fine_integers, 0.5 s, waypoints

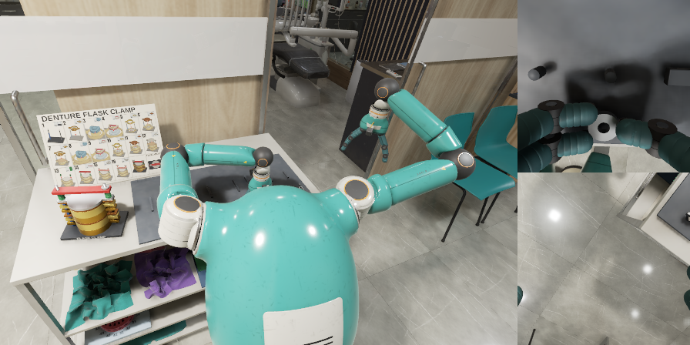R 324 -412 262, 0 0 -100, 67 74 0, 126, tips 0 -75 146, 12 74 147, -12 74 147. L 354 -40 16, 0 0 -100, 16 -99 0, 14, tips 0 17 130, 12 -13 130, -12 -15 131. Base. Camera -423 205 810, 76 -23 -61, -23 -97 8
32389,-41189,26173,11276,29301,-35,12610,0,-7490,14558,1151,7364,14673,-1152,7365,14673,35373,-3973,1581,31269,2544,10,1383,0,1725,12957,1151,-1251,13047,-1152,-1484,13073,0,0,0

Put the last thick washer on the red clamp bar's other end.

32382,-41189,26180,11275,29300,-33,12610,0,-7487,14559,1151,7360,14675,-1152,7360,14675,36253,2581,8470,30897,5461,-9,0,0,1488,12853,1151,-1102,12980,-1151,-1181,12950,2,-7,-1
